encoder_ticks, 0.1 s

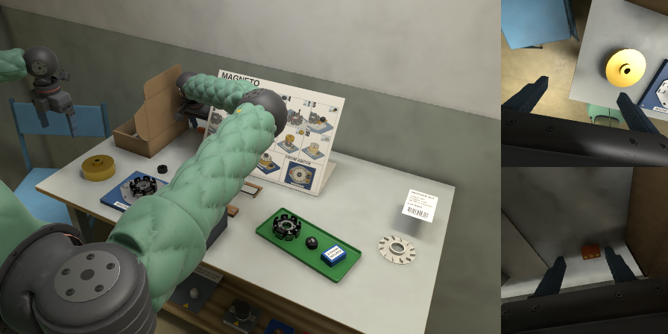R joints 93 2 -110 61 -97 64 65, 984 165 27, 34 0 -94, 1 100 0, 62. L joints 92 78 -90 124 91 -91 46, 603 436 150, 0 0 -100, 0 -100 0, 110. Torso joints 600. Base. Camera -133 -546 818, 73 34 -59, 43 -90 2
3102,2069,798,2744,948,2775,2786,62,3090,2935,1028,3459,3081,1009,2572,110,600,0,0,2048

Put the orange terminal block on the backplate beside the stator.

3100,2069,797,2746,945,2772,2789,62,3090,2936,1028,3459,3081,1009,2572,110,600,0,0,2048
